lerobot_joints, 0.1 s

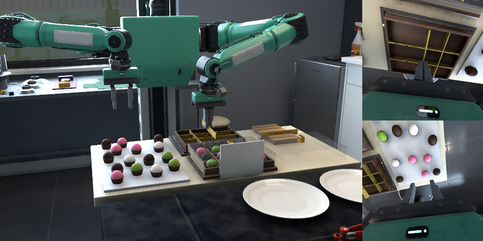R joints 103 47 -101 117 -83 85 -111, 504 -194 922, 0 0 -100, 0 -100 0, 39. L joints 99 32 -111 113 95 -73 81, 492 102 826, -7 0 -100, 5 -100 0, 1. Torso joints 541. Base. Camera 1707 -236 1205, -94 19 -28, 20 98 -2
{"right_j1.pos": 103.4, "right_j2.pos": 47.1, "right_j3.pos": -101.1, "right_j4.pos": 117.3, "right_j5.pos": -82.6, "right_j6.pos": 84.9, "right_j7.pos": -111.0, "right_grip.pos": 36, "left_j1.pos": 99.0, "left_j2.pos": 31.9, "left_j3.pos": -111.0, "left_j4.pos": 112.6, "left_j5.pos": 94.7, "left_j6.pos": -72.7, "left_j7.pos": 81.0, "left_grip.pos": 1, "t1.pos": 540.9, "forward.pos": 0.0, "left.pos": 0.0, "turn_left.pos": 0.0}

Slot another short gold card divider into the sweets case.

{"right_j1.pos": 103.4, "right_j2.pos": 47.1, "right_j3.pos": -101.1, "right_j4.pos": 117.3, "right_j5.pos": -82.6, "right_j6.pos": 84.9, "right_j7.pos": -111.0, "right_grip.pos": 36, "left_j1.pos": 98.4, "left_j2.pos": 31.7, "left_j3.pos": -111.2, "left_j4.pos": 112.3, "left_j5.pos": 94.1, "left_j6.pos": -72.4, "left_j7.pos": 81.0, "left_grip.pos": 0, "t1.pos": 540.9, "forward.pos": 0.0, "left.pos": 0.0, "turn_left.pos": 0.0}
